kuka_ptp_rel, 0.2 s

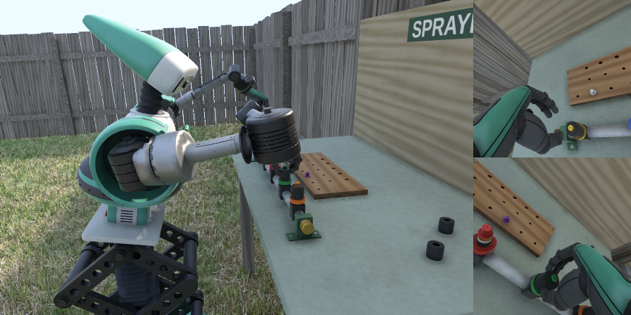R joints 114 19 -92 114 -118 90 -87, 461 59 124, 4 -1 -100, 100 5 4, 28, tips 14 25 125, 24 67 125, 7 68 126, -10 43 56, -22 42 51. L joints 123 97 -86 113 75 -85 37, 459 476 214, 0 -1 -100, -92 -38 0, 30, tips 15 -24 124, 24 -69 126, 6 -69 126, -10 -40 66, -22 -39 60. Torso joints 179. Base. Camera 217 -891 485, 9 95 -31, 99 -11 -5

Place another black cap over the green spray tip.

R: GRIP(30.7)
R: SET_thumb({thumb_x 0.0, thumb_y -4.1, thumb_z 0.0})
R: SET_index({index_x 0.4, index_y 3.0, index_z 0.0})
R: SET_middle({middle_x 0.1, middle_y 4.0, middle_z 0.0})
L: GRIP(29.7)
